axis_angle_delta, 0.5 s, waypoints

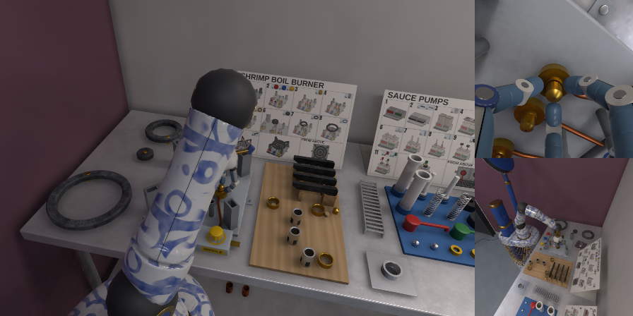R 501 -33 53, 0 -1 -100, -100 -7 0, 25, tips 0 -21 146, 18 10 146, -18 10 146. Base. Camera -159 -168 701, 77 11 -62, 18 -98 6

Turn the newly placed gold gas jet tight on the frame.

position: 0.0 0.0 -0.1; gripper: 1.8; thumb: 0.0 0.4 0.0; index: -0.3 -0.2 0.0; middle: 0.4 -0.2 0.0
base: 0.0 0.0 0.0
